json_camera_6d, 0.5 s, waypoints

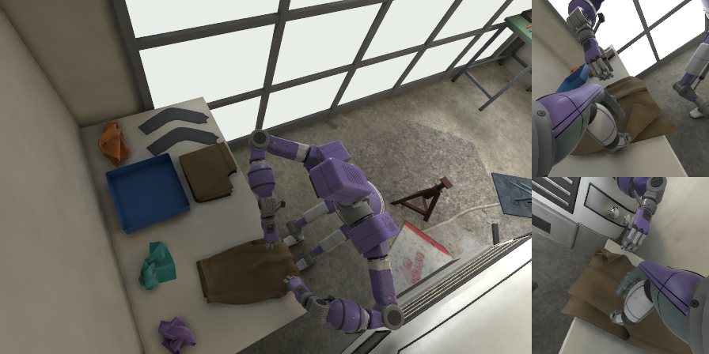R 19 299 1428, -14 48 86, 26 86 -44, 32, tips 15 23 124, 21 71 126, 4 70 125, -13 71 122. L 126 495 1347, -19 40 90, 50 83 -26, 32, tips 15 -23 124, 21 -70 125, 4 -70 125, -13 -71 122. Base. Camera 1469, 15 -46 -87
{"right": {"position": [0.019, 0.299, 1.428], "rotation": [0.956, -0.158, 0.248, 0.257, 0.860, -0.440], "gripper": 0.032, "thumb": [0.015, 0.023, 0.124], "index": [0.021, 0.071, 0.126], "middle": [0.004, 0.070, 0.125], "ring": [-0.013, 0.071, 0.122]}, "left": {"position": [0.126, 0.495, 1.347], "rotation": [0.843, -0.401, 0.358, 0.502, 0.825, -0.258], "gripper": 0.032, "thumb": [0.015, -0.023, 0.124], "index": [0.021, -0.070, 0.125], "middle": [0.004, -0.070, 0.125], "ring": [-0.013, -0.071, 0.122]}, "base": [0.000, 0.000, 0.000]}

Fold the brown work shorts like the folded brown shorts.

{"right": {"position": [0.047, 0.320, 1.452], "rotation": [0.917, -0.268, 0.296, 0.378, 0.819, -0.432], "gripper": 0.032, "thumb": [0.015, 0.023, 0.124], "index": [0.021, 0.071, 0.125], "middle": [0.004, 0.070, 0.125], "ring": [-0.013, 0.072, 0.122]}, "left": {"position": [0.122, 0.442, 1.401], "rotation": [0.866, -0.365, 0.342, 0.486, 0.775, -0.404], "gripper": 0.032, "thumb": [0.015, -0.023, 0.124], "index": [0.021, -0.070, 0.125], "middle": [0.004, -0.070, 0.125], "ring": [-0.013, -0.071, 0.122]}, "base": [0.000, 0.000, 0.000]}
